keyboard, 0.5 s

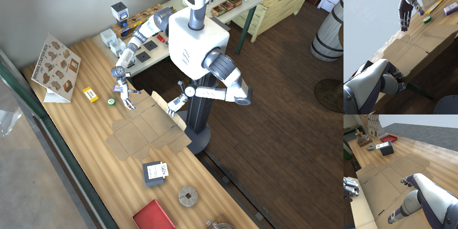R -215 1326 892, 68 73 -7, -30 20 -93, 96, tips 15 -12 123, 21 104 125, 4 106 125, -13 107 122, -28 104 103. L 21 1390 846, -12 99 -7, 87 14 47, 3, tips 15 -37 125, 21 -54 126, 4 -55 125, -13 -53 122, -28 -56 109. Base. Camera 2244, 1 86 51, 100 -2 0

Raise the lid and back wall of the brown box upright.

R> a44 r19 w18 i4 e18 l30 x1 L> x3 thumb 2 -19 -9 index -1 13 -5 middle 0 3 -2 ring 0 4 -1 little 1 5 0
